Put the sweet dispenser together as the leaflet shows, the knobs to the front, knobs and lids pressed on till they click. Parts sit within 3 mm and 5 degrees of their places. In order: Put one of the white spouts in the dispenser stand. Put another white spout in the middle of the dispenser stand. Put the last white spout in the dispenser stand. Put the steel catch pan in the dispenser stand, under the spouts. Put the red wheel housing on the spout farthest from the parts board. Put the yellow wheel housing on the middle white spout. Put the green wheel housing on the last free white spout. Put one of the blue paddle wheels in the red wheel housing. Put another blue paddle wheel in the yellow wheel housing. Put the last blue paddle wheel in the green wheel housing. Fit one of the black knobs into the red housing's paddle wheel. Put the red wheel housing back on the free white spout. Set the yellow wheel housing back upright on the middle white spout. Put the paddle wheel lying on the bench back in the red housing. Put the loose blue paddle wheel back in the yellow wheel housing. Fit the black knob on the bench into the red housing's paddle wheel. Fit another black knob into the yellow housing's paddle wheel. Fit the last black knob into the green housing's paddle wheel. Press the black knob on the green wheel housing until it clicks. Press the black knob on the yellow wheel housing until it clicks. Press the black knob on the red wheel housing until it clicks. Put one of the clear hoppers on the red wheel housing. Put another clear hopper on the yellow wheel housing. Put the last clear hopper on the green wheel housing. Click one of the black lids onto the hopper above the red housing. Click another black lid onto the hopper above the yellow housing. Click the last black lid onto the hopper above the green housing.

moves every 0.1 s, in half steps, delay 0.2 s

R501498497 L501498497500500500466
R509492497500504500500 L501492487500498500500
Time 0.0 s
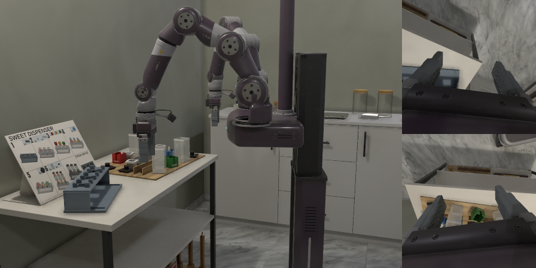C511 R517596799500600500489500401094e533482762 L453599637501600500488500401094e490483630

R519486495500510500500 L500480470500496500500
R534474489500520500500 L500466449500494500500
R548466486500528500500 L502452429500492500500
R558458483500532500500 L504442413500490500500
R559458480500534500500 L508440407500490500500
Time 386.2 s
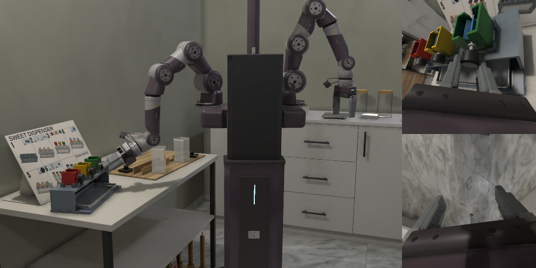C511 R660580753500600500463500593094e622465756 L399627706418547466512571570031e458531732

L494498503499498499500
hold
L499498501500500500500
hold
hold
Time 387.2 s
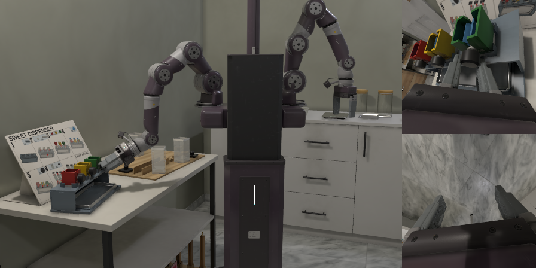C511 R660580753500600500463500593094e622465756 L397626707419547466512571570031e457531733

hold
hold
hold
L500500503500500500515
L503498503
L514496509
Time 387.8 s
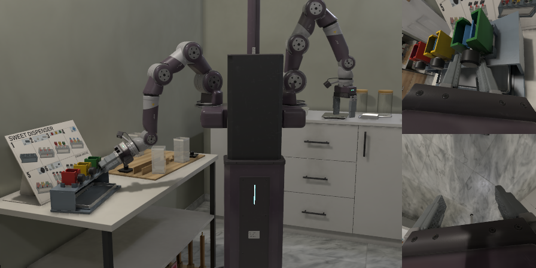C511 R660580753500600500463500593094e622465756 L397626707419547466512571570031e457531733

L522496515
L529486514
L532480511
L529466508
L525450507
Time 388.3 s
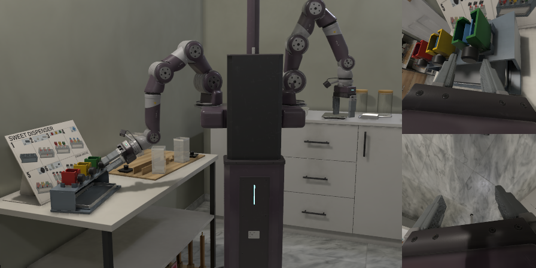C511 R659580754500600500463500593094e622465756 L401624709419548466512571570046e459527734

L525438507
L524436505
L521444505e534450513
L515454505
L508474503
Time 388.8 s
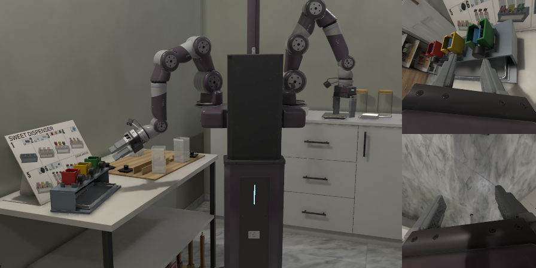C511 R660580753500600500463500593094e622464756 L408610710419548466512570570046e467513736

hold
hold
hold
hold
B495501500
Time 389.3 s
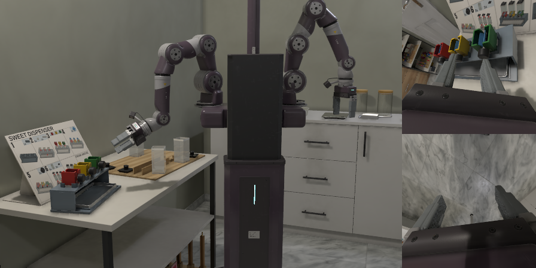C511 R660580753500600500463500593094e622464756 L410606710419548466512570570046e469510737

B486504500
B476507500
B467510500
B458512500
L499500496 B450515500
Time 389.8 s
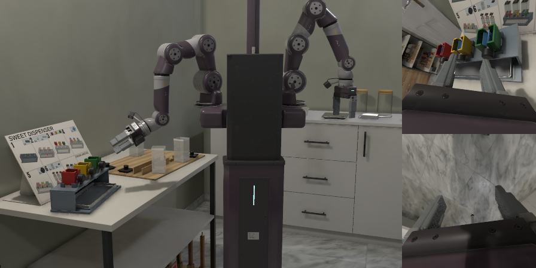C511 R658580747500600499463501593094e619464747 L408605704419547466512571570046e466510728

B443517500
B438518500
B436518500
B434519500
B433520501
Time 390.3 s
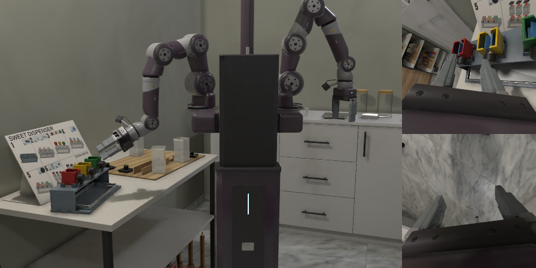C511 R648580718500600500463500593094e610464717 L398605675419547466512571570046e456510698

B434519501
B437518500
B443517500
B448516500
B455513500
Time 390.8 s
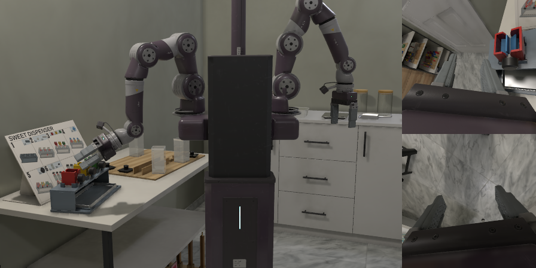C511 R637580684500600500463500593094e599464684 L387606641419548466512570570046e445510665

B463510500
B473508500
B483505500
B492503501
B494504505
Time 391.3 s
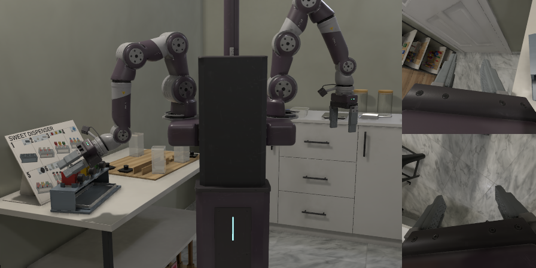C511 R631580664500600500463500593094e593464667 L381606621419548466512570570046e440510648

B488509512
B478516521
B468522529
B460528536
B453532542
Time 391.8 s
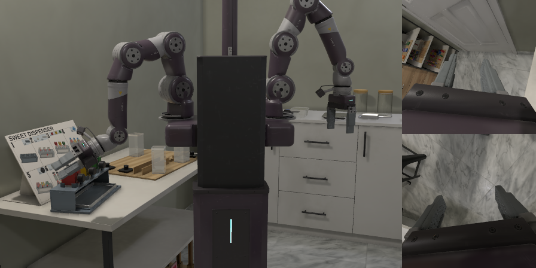C511 R626581663500600499459501591094e586464662 L378605609420547462509571570046e434510634

B449535547
B445537550
B443538552
B444537550
B447536548
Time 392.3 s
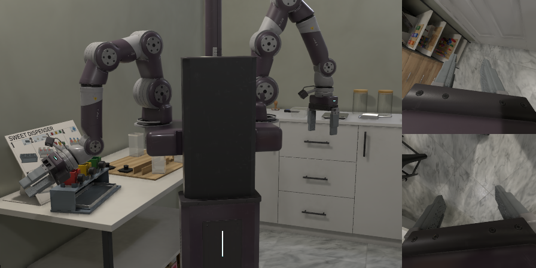C511 R605580652500600500444500583094e566464644 L370605558428547450497571571046e421510591

B452533544
B458529538
B465525532
B474518525
B484511516
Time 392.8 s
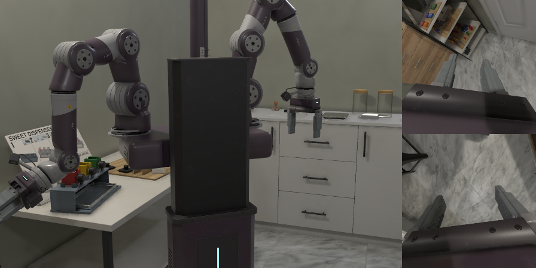C511 R587580638501600500432500573094e551464626 L370606507437548439486570570046e415510551

B493505506
hold
hold
hold
hold
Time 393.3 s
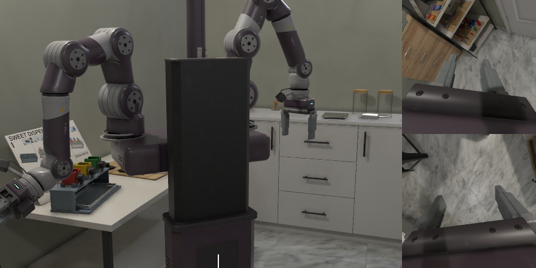C511 R583580636500600500429500570094e548464623 L372605497439547436483571569046e415510544

hold
hold
hold
hold
R508500510499494498500 L500486517
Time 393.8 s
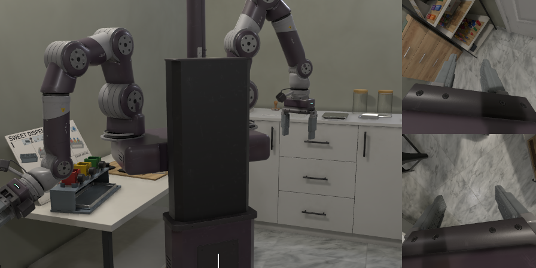C511 R583580635500600500429500570094e548464623 L372606496439548437483570569046e415510544

R516500520499488496500 L498474537
R523502530500480494500 L494470568498506494500
R527504535499470492500 L493472596496512489500
R531506540500466489500e508502510 L492480611497516484500e482462557
R533506546500464487500e505504507 L490486616496520482500e471464555
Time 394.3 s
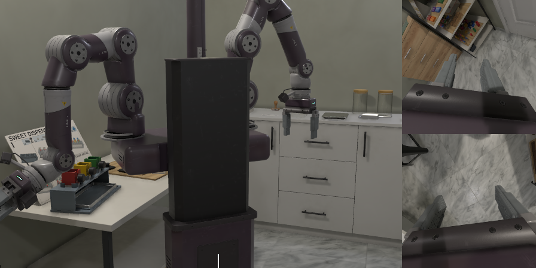C511 R587581640504600500422503562094e551465625 L371601506439549438487572569046e414503553

R532504548500462487500e512508523 L490490616495524480500e462468556
R529504551500462489500e518506526 L490492616495526479500e468470564
R526504555500464489500e515508524 L491494618495528479500e468472573
R524506555500464489500e505504513 L491496620494530477500e470474578
R520506557502464489500e511510524 L491496618494532477500
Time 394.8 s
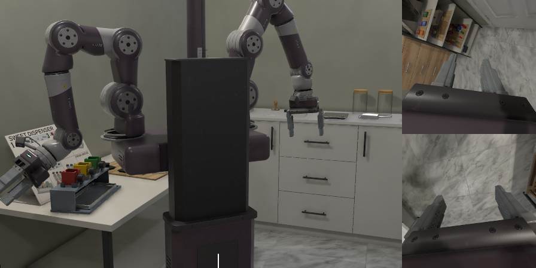C511 R595582652513599502406512533094e554468631 L370597536437557447513575565046e406495569

R518506557502464489500 L491500611495534479460
R515506560502462489500 L491500607495534480460
R512506564502464489500 L494500604495534480465
R508504565502464489500 L494500604495536480500
R506506566502464489500 L493502600495536480500
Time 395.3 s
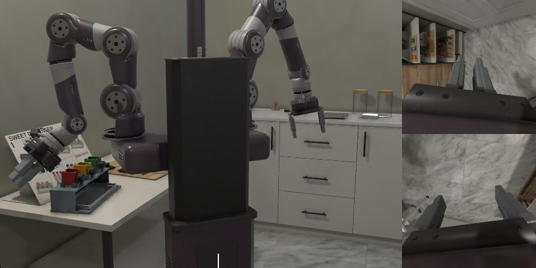C511 R600584667522597508402522500094e557471639 L368596565436566461544573553000e405488589

R502506565502462489500 L494504598497536480500
R498506566503462490500 L495502595498536482500
R495504565503462490500 L497502592498538484500
R492506568505464490500 L496502591498538484500
R488506568504464488500 L495504589498538484500
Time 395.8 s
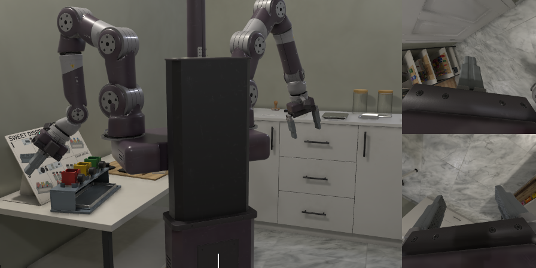C511 R601586685526595518410531468094e558475646 L367597590438575478569566531000e409484600

R483506567504464488500 L495504587499538485500
R479504567505462490500 L496502586500538487500
R479504567505464490500 L498502584500538487500
R475506566505464490500 L498502584502540487500
R468506566505462490500 L498504584502540487500
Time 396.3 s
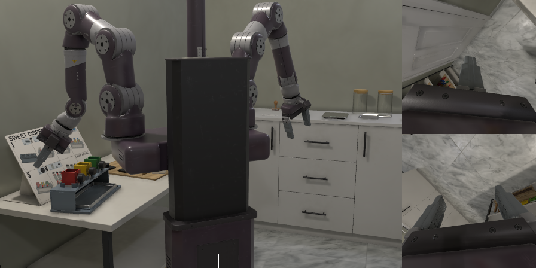C511 R597587703528591529430540442094e557479654 L366598613444583496582556504000e410482607

R466506565505462490500 L496504580502538489500
R463506564505464490500 L498504579503538490500
R459506563505464490500 L498502579503540490500
R455506560506464492500 L498502579503540490500
R453506559506464492500 L500504578503540490500
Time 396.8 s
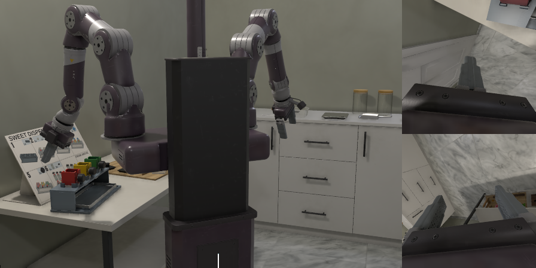C511 R589590721525588541457548423094e554484661 L366599634454588514584548476000e409483611

R450506558507464491500 L499502577503538490500
R452506549506468492500 L501502570504534492500
R455504541506472492500 L500502559504530494500
R456504537506472492500 L499502558504530494500
R449506541506468494500 L502500565504534494500e525568481
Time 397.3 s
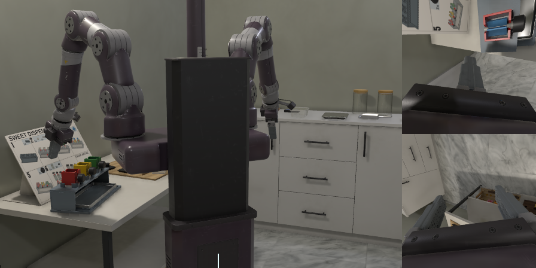C511 R576592737518584551487553417094e549490667 L366601654468590528575543450000e409489612

R440506547507466491500 L506502576506538494500
R430510548507464491500 L504504583506540494500
R436506542506468492500 L500504572506536494500
R463502522503480497500 L500502542505522496500
hold
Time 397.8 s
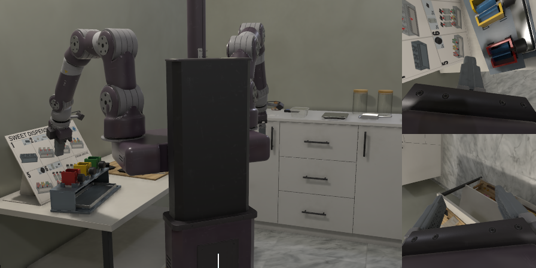C511 R561594749508580559516558420094e544495672 L366603672483591539559541430000e410504614

hold
R502498495502500499500
hold
hold
hold
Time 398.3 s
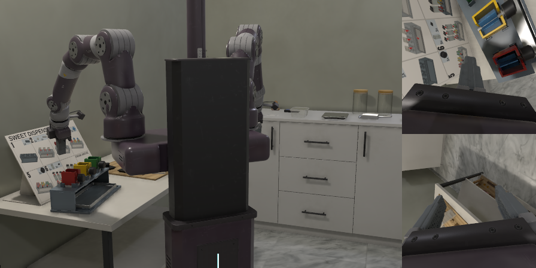C511 R558595750505579561521558422094e544495672 L366603675487590541555541427000e410505614

hold
hold
R501496496 L501498496
R501496496 L502498493
R501496497
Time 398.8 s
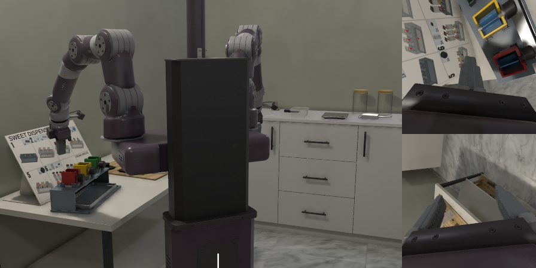C511 R558595750505579561521558422094e544495672 L366603675487590541555541427000e410505614

hold
hold
R469502513503484497500 L501504532503516497500
R436506529506470494500 L500510566505530496500
R420510539507464491500 L498514585507538495500
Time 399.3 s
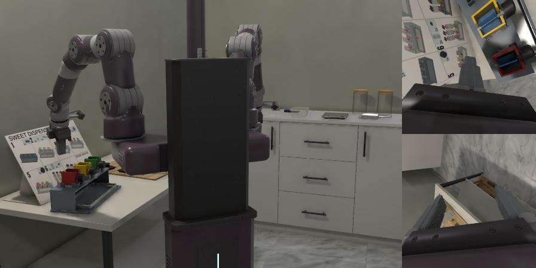C511 R558594750505579561522559422094e543495673 L366603675487590541554541427000e409506615

R418512537507462491500 L500516591509540495500
R415510530509462490500 L501520593509540495500
R416508521510464492500 L503524592509538495500
R414508520510464492500 L502532595511536494500
R412510521508462493500 L502542589511532494500
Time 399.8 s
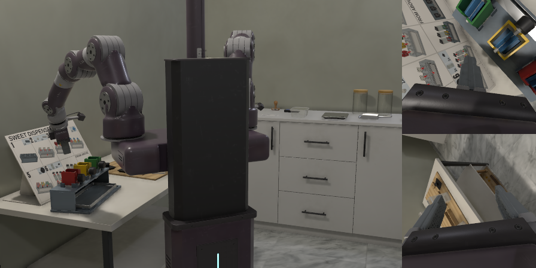C511 R536598760491575565550560438094e536502677 L366608699507588547529543415000e400523628

R410512515508462493500e484514516 L500546561508522497500e477586542
R408510509511462494500e484512514 L502542535506512500500e485558529
R408510505511462494500 L501522515504504501500
R409510500511464494460 L501506502
R408512497511464494460
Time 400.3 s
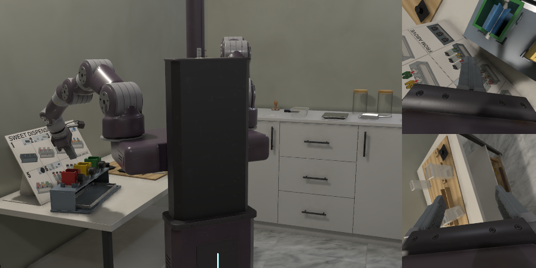C511 R513601764474572565572559463094e528507682 L366619715520585548512547412000e394541638

R406512493511462494475
R407512488511462496500
R405514485511462496500
R409514481511464496500
R408514475511464496500
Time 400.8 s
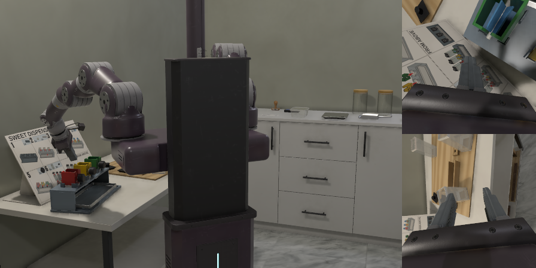C511 R488605763457568560582557495052e519513684 L366619716520585549512548413000e394541638

R409514471511462496500
R408512469511462496500
R411516464512462498500
R411514459512464498500
R414516454512462498500
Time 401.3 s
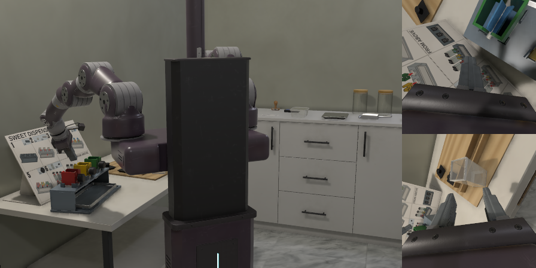C511 R464609757442565549581552528052e510520684 L366619716520585549513548413000e394541638

R417516451512464498500
R417516446513462500500
R421516443513464500500
R424516440511464500500
R427516437511464500500
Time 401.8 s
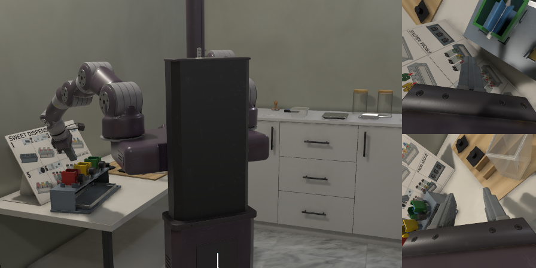C511 R441614744429561534567545559052e500526682 L366619716520585549513548413000e394541638

R427516432511462500500
R431516431513462500500
R436518427511462500500
R440518426511464502500
R445516428511464502500
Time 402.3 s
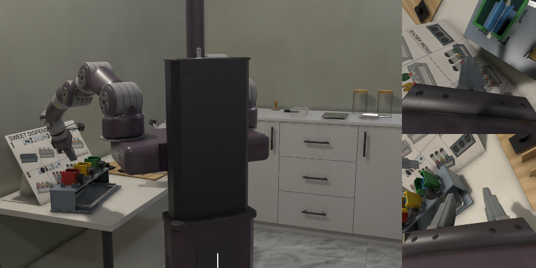C511 R421619727421560516544537582052e490533679 L366619716520585549513548413000e394541638

R453518434510466503500
R461516450507476502500
R471514466503488501500
R485508482
R497502492
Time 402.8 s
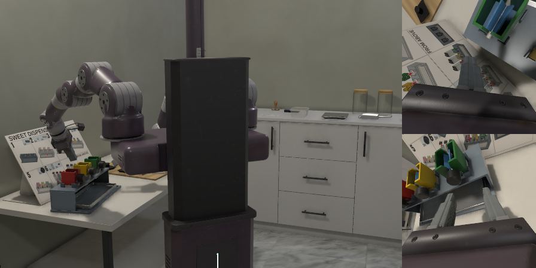C511 R408624711419558499520530593052e484539675 L366619716520585549513548413000e394541638

R501498497501500502500
hold
R504498499
hold
hold
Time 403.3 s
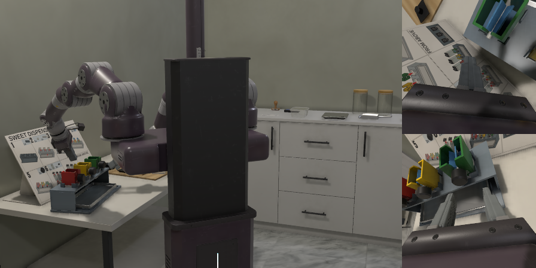C511 R406625710418558498519530594052e483540675 L366619716520585549513548413000e394541638

L506496498
R504496501 L506496500
hold
hold
hold
R490496495500500500496 L502516495
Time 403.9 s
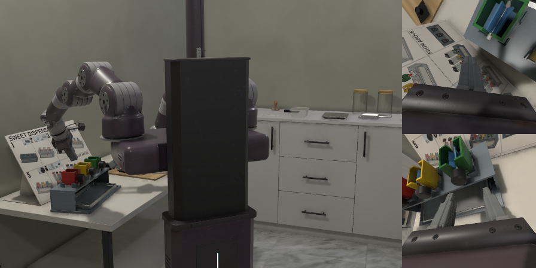C511 R407625710418558498519530594052e483540675 L366619716520585549513548413000e395541638

R480494490500498500500 L504534492e495516504
R473492488 L505548490
R473492490500498500500 L505548490500498500500
R473494495 L506548494
R475496500 L507542495
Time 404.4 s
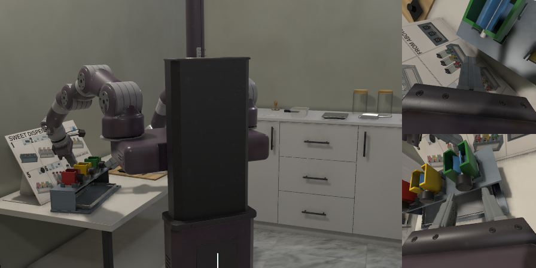C511 R401624709419558497517530594048e480541674 L367629714520585549513547413000e394546639

R482498502 L509532497501500502500
R488496502 L511520496
R496496499 L512506498
L512500498
L508496497
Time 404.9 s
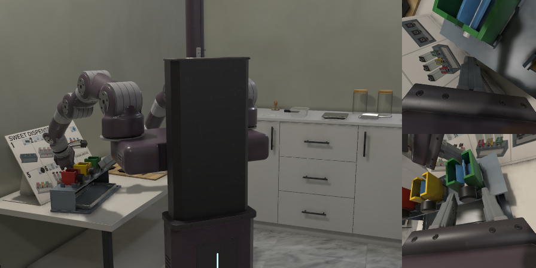C511 R396624709419558496517530594048e478543673 L369636714520585549513547413000e395551639

hold
hold
R504498499500500500474
hold
hold
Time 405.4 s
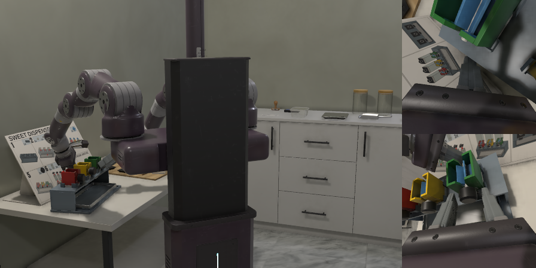C511 R396624709419558497517530594031e478543673 L369636714520585549513548413000e395551639

hold
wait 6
R498498501 L506498498
R492500501 L506498498499500498500
R488500502501500502500 L506496498
R482500502 L508498497
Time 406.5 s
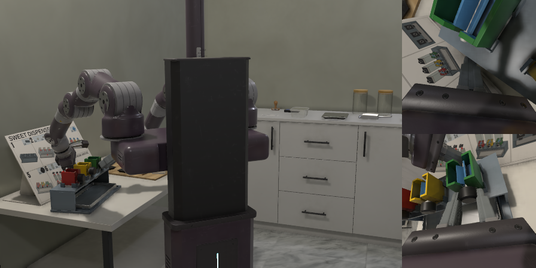C511 R396624709419558496517530594031e478544673 L369636714520585549513547413000e395551639

R478502504503502503500 L512498498501502496500
R473502503 L514498497
R472504504507502502500 L516498497499504492500
R472504504509502501500
R476502504509502501500 L516498497
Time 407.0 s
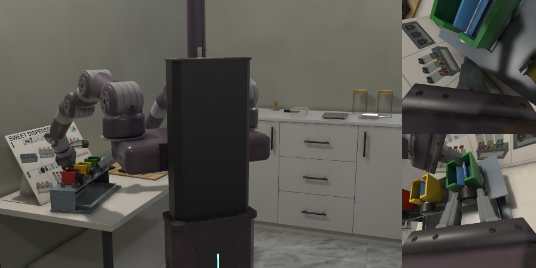C511 R394624710418557497517528594032e478546673 L370636714520585549513548413000e395552639

R478502504509502501500
hold
hold
R485500501 L511498496499502496500
R492500501501500502500 L506498498499500498500
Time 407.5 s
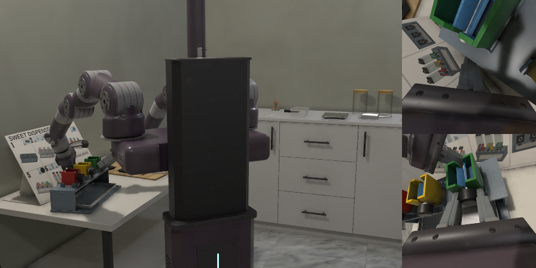C511 R394624710418557500517525595031e477545672 L369636714520585550513548413000e395552639

R498500501498500501500 L504498499499500498500
R504498499 L502498499499500498500
R508498497 L501498497500500500500
R510498499 L501496497
R512498498
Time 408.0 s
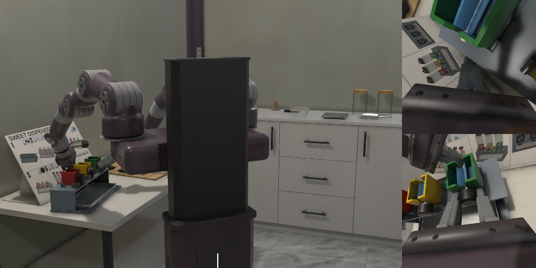C511 R394624710418557499517526595031e478545672 L369637714519585549513547413000e395551639

hold
R506498498
R506498498
hold
hold
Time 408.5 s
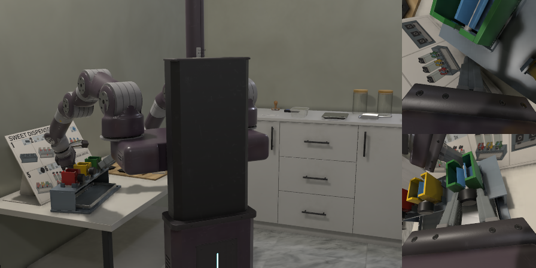C511 R395624710418557499517526595031e478544672 L369636714519585549513548413000e395551639

R500498500
R496498499
hold
R500498500500500500517
hold
hold
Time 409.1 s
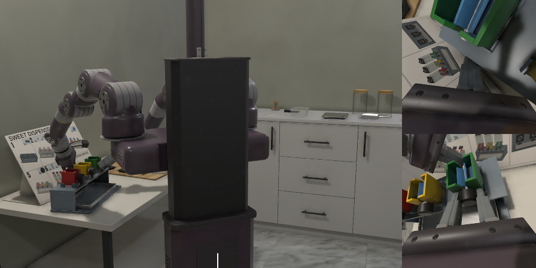C511 R395624710418557499517526595031e478545672 L369636714519585549513548413000e395551639

hold
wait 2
R504498499 L501498497
R516498497 L494498494
R529498492 L487498488
R538496487497500499500 L487496475
